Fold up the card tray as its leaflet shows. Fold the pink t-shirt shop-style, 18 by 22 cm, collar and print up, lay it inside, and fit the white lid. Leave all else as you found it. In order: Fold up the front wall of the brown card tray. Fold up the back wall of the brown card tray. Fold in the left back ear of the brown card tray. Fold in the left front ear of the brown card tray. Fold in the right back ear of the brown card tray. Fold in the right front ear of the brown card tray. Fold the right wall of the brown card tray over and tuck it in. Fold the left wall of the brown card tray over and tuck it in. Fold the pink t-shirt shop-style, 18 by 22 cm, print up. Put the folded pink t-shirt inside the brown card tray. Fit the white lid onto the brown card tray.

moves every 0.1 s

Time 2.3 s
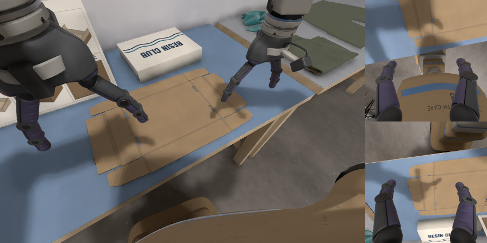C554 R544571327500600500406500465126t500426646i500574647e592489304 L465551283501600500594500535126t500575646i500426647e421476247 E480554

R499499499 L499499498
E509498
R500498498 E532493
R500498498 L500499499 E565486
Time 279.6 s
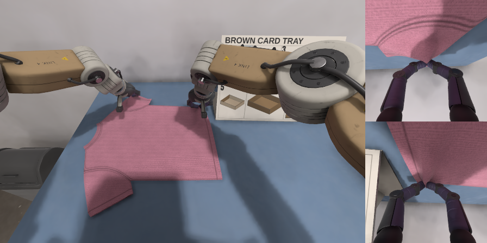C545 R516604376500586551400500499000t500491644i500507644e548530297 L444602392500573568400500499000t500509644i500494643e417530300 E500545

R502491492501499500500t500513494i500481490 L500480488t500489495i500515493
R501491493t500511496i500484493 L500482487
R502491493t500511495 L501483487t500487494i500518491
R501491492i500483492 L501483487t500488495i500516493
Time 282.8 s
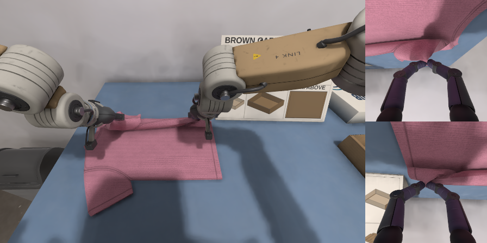C545 R517599353499581559400500499000t500491645i500507644e562517297 L443590343500574568400500499000t500509645i500494645e398511289 E500545

R501499498
L501499499
hold
hold
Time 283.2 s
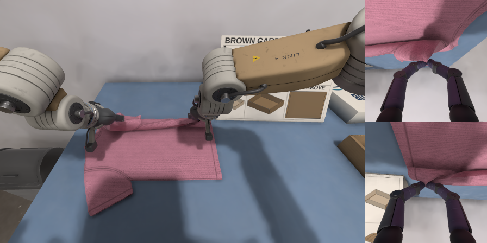C545 R517599353499581559400500498000t500491645i500507644e562517297 L443591343500574568400500499000t500509645i500494645e399512289 E500545

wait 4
R501498501 L501496502
R501497502501501500500 L500492506501500500500
R501496503 L500488510
R502494504502500501500 L500485513
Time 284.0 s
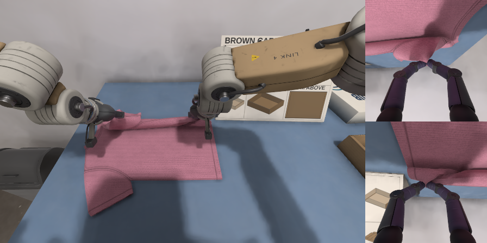C545 R517598355500580560400500499000t500491645i500507644e562517297 L443588345500573568400500499000t500509645i500494645e398511288 E500545

R502494504502500501500 L501484514501500500500
R502494505 L501484515
R501494506501500500500 L501485514e504495499
R500494506 L501487514
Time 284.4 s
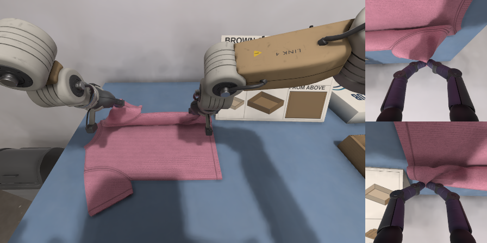C545 R517596357499579561400499499000t500491645i500507644e563517297 L443582352500573568400500499000t500509645i500494645e398509287 E500545

R500495506 L501488514
R500495507 L501489513
R501497507499500500500 L501492512501500501500
R501498507498500500500 L501495512
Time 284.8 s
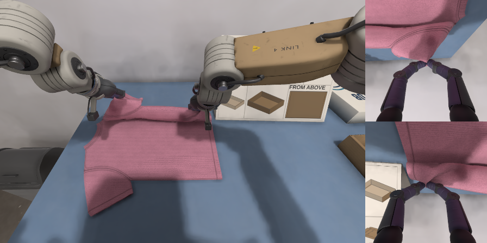C545 R517595361499579561400500499000t500491645i500507644e562517297 L443578358499573569400500499000t500509645i500494645e399508288 E500545

R501499507498500500500 L501497512
R501499507 L501498511
R501500506499500500500 L501500508
R501502504 L502501505
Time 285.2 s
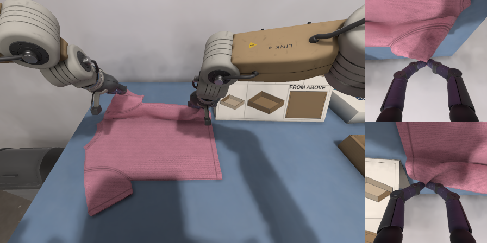C545 R517595364499581559400500499000t500491645i500507644e560518297 L443578364499573569400500499000t500509645i500494645e400509289 E500545

R501503504 L501502505
R501502503 L501502504
R501501498502500500500 L501503497
R501500493 L501503490
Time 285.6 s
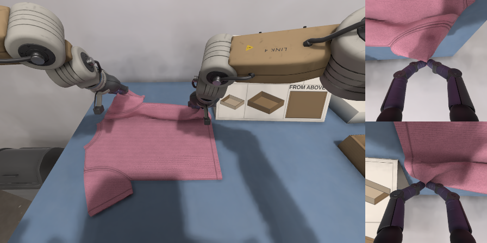C545 R517597365499580559400500499000t500491645i500507644e560519297 L443580365499573569400500499000t500509645i500494645e401511290 E500545

R501499490502500500500 L501504487
R501498490502500501500 L501505486
R501500491502500501500 L500507486
R501503492502500500500 L500509485
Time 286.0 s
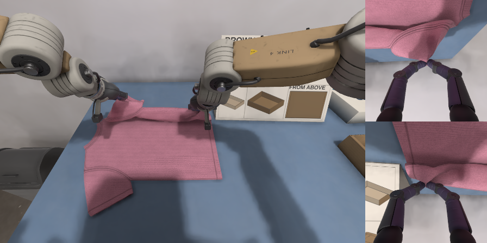C545 R517597362499579562400499499000t500491645i500507644e562519298 L443583360499572569400500499000t500509645i500494645e399511289 E500545

R501504492502500500500 L501510485e499502501
R501504492502500500500 L501511485e500502501
R501504492502501500500 L501510486499500500500
R501505493502500500500 L500511486
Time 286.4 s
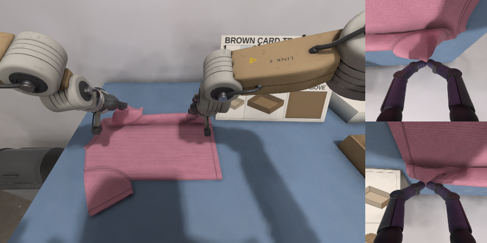C545 R517599359499577564400499500000t500491645i500507644e562520298 L443588354499573569400500499000t500509645i500494645e399512290 E500545

R501504493 L500510487
R501503493501500500500e497500500 L501511486
R501502495 L501508489
R501501496501500500500 L501505492
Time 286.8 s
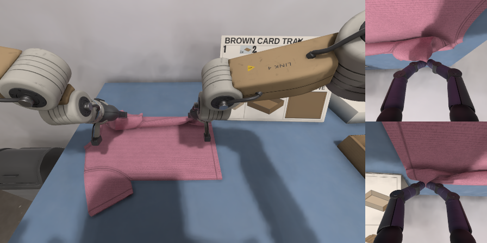C545 R517601357499576565400499499000t500491645i500507644e562520298 L443593349499573568400500499000t500509645i500494645e399515290 E500545

L502502495
hold
L501499499
hold
hold
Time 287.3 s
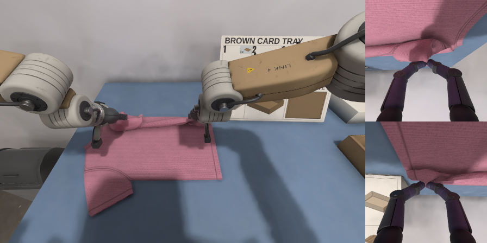C545 R517602357499576566400499499000t500491645i500507644e562520298 L443594348499573568400500499000t500509645i500494645e399515291 E500545

hold
R501498498502500500500 L501499498502500500500
R501498497503500500500 L501500497503500500500
R501498495505500500500 L501501495504500500500
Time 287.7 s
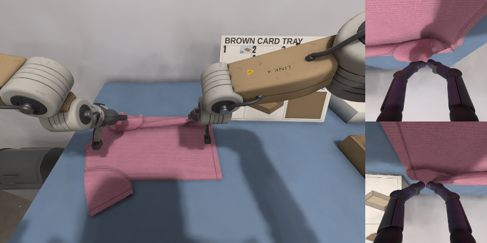C545 R517602356499573568400500499000t500491645i500507644e561520298 L443595348499571570400500499000t500509645i500494645e399516291 E500545

R501497494506500499500 L501502495505500500500
R501497494507500499500 L501503495506500500500
R502497494507501500500 L501502495506499500500
R501498494507501500500 L501502495506499500500
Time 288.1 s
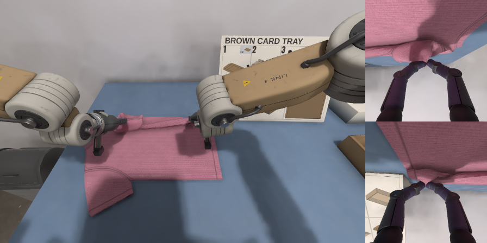C545 R517601354500566575400500500000t500491645i500507644e560521298 L443596346499565576400500499000t500509645i500494645e400518292 E500545

R501498495507500500500t500510495i500485493 L501502494506500500500
R501498495507500500500t500508497i500489495 L500501495506500500500
R501498495506500500500t500506497i500491496 L502501496505500500500
R501499495505500500500t500503499i500495498 L502501496504500501500
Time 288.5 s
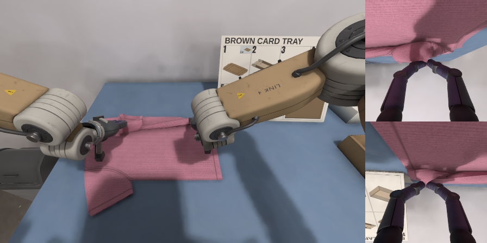C545 R517600353500559581400500500000t500490645i500508645e557522298 L443597345499559581400501499000t500509645i500494645e403520294 E500545

R500499496504500500500t500496500i500503500 L501500497504500501500
R501499496503500500500t500490501i500512502 L501499498503500500500
R501498496t500492501i500510502 L501499497502500500500
R501498496501500500500t500490501i500512502
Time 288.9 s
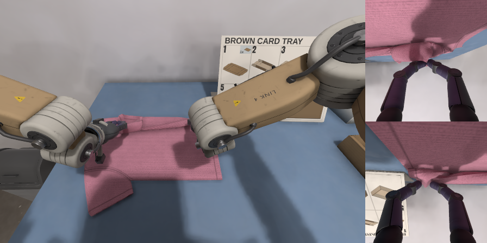C545 R517600352500556583400500500018t500482646i500517646e555523298 L443598344499556583400500499000t500509645i500494645e406521296 E500545

R501497496t500494500 L502499498
R501495494499500500500t500495500i500506500
R501492492497500500500
R502490490495500500500e502483496
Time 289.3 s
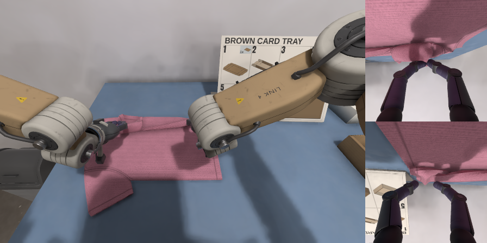C545 R517598349500559581400500499031t500476646i500524647e555522298 L443598345499556583400500499000t500509645i500494645e406521296 E500545

R502488488493500500500e501476493
R503485486492500500500e507476493
R504482484490500500500e511474492
R505479482488501500500e513471490
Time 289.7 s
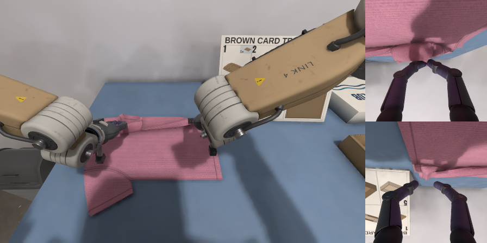C545 R518592343500568573400500499032t500476646i500524647e557510294 L443598345499556583400500499000t500509645i500494645e406521296 E500545

R504479481487500500500e516474490
R504483485488500500500
R503487489491500500500
R502492494495500500500
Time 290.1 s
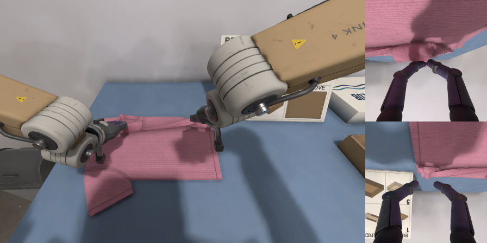C545 R520586337500578562400500499032t500476646i500524647e563502291 L443598345499556583400500499000t500509645i500494645e406521296 E500545

hold
hold
hold
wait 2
L502498497
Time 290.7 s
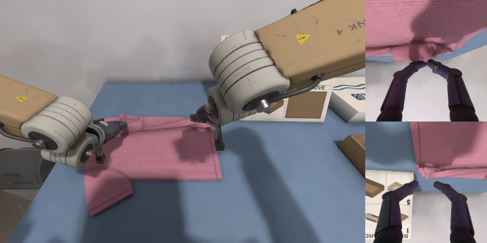C545 R520586337500579561400500499032t500476646i500524647e564501290 L443598345499556583400500499000t500509645i500494645e406521296 E500545

hold
hold
hold
hold
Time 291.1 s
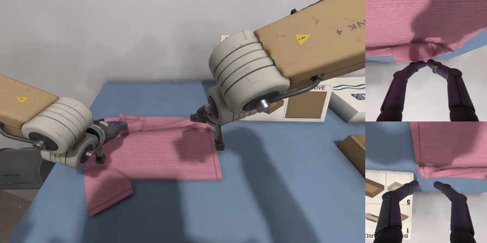C545 R520586337500579561400500499032t500476646i500524647e564501290 L443598344499556583400500499000t500509645i500494645e407521296 E500545

hold
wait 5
R500498500t500499500i500501500 L501498498t500487494i500517492
R499498503499500500500t500498500i500502500 Lt500494497i500508496
R498499506497500500500 L501497497t500501500i500497501
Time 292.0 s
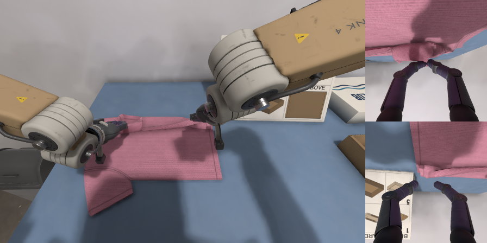C545 R519586338500579561400500499033t500475646i500525647e564501291 L443597344499556583400500499000t500510646i500494645e407521296 E500545

R498499508497500500500t500497500i500503500 Lt500507501i500490502
R498499508497500500500 L501497497t500508501i500489502
R497499508497500500500t500497500i500503500 L501497497
R497499508496500500500 L501495497499500500500t500505500i500494500
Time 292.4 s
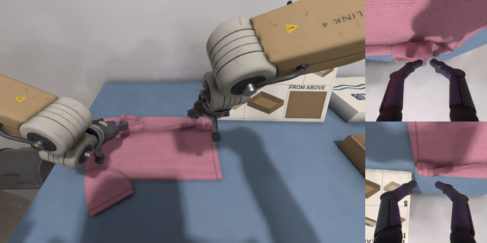C545 R518586342500582557400501499039t500471646i500528647e563503291 L443597344499556583400500499017t500517646i500484647e407520296 E500545

R497499508496500500500t500497500i500503500 L501493498497500500500t500505500i500495500
R497498509497500501500t500498500 L502490499495500500500i500496500
R497498509497500501500t500497500i500503500 L503487500493500500500t500504500i500495500
R498499508497500500500 L503486501492500500500t500503500i500496500e491485491
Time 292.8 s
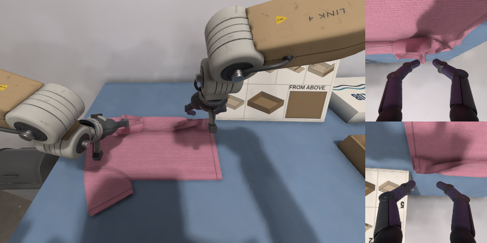C545 R516586346500585552400500499045t500468646i500531647e562504292 L444594344499561579400500499027t500522646i500479647e403517293 E500545

R498499508497500500500t500497500i500503500 L503485502492500500500t500505500i500495500
R498499508497500500500 L503486501492500500500i500496500
R497499509497500500500t500498500i500503500 L503486501492500500500t500505500i500495500
R497499509497500500500 L503485502492500500500
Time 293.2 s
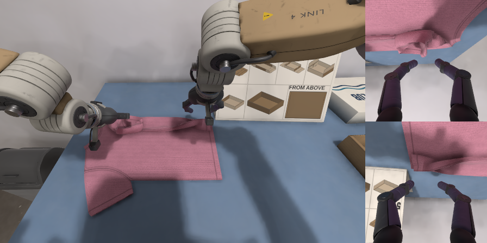C545 R515586350500588547400500499051t500466646i500533647e560506293 L444589345499570571400500499038t500528647i500473647e401511290 E500545

R497499508497500501500t500497500i500503500 L503486502492500500500t500504500i500495500
R498500507497500501500 L503487503492500500500t500503500
R499501508498500500500t500497500i500503500 L503489506492500500500t500505500i500495500
R498502508498500500500 L503492511491500500500i500496500
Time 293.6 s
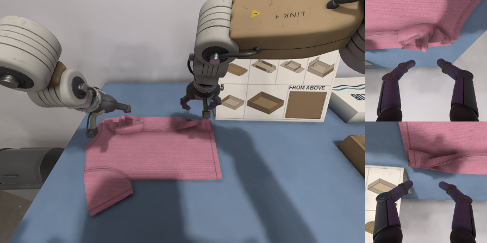C545 R514587354500590543400500499056t500463646i500536647e556509293 L445584347499578562400500499047t500532647i500468647e400508288 E500545

R498503507498500500500t500497500i500503500 L503496515489500500500t500505500i500495500
R498503508498500500500 L503498519488500500500i500496500
R499503508498500500500t500497500i500503500 L503499521489500500500t500505500i500495500
R499504507498500500500 L503499521489500500500i500496500
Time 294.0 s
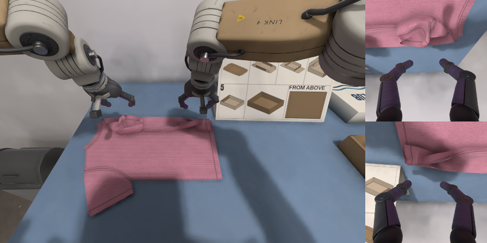C545 R512589358500592540400500499062t500460646i500539647e552512293 L446584355499588548400500499058t500538647i500463647e406508291 E500545

R499504507498500500500t500497500i500503500 L502500521488500500500t500505500i500495500
R499504507 L502501521488500500500i500496500
R499505506499500500500t500498500i500503500 L502504520489500500500t500503500i500496500
R499503503 L503511517493500500500i500498500
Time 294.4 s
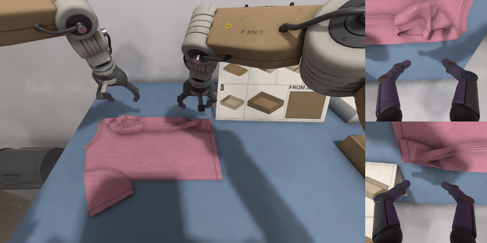C545 R511592361500593537400500499068t500457646i500542647e546516293 L447586363500595530400500499067t500543647i500458647e420511296 E500545

R500500501 L503517514496500500500
R501500499500500500500 L502512508
hold
hold
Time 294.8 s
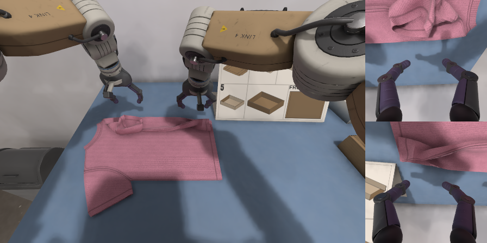C545 R511592362500593537400500499069t500457646i500543647e545517293 L448591367500597526400500500069t500543647i500458647e428516298 E500545

hold
hold
L500499498
hold
R502499497
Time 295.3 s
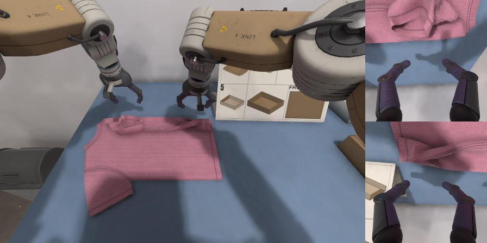C545 R511592362500593537400500499069t500457646i500543647e545517293 L448591368500596527400500499069t500543647i500458647e427516298 E500545

hold
hold
hold
R501501498501500500500t500503500i500496500 L502501497t500498500i500504500
R502503497503500500500t500508499i500489499 L503504496t500492499i500512499
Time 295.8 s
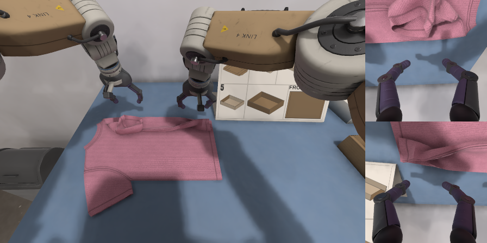C545 R511593362500593537400500499068t500457646i500542647e546517293 L448591367500596527400500499068t500543647i500458647e427516298 E500545

R503506496505500500500t500504500i500495500 L505507495t500495500i500505500
R504507496506500501500t500511499i500484498 L506508494499500501500t500496499i500506499
R503508496506500501500t500500501i500501500 L506509493t500486497i500519496
R503508496505500500500t500500501i500501500 L506509493t500496500i500505500
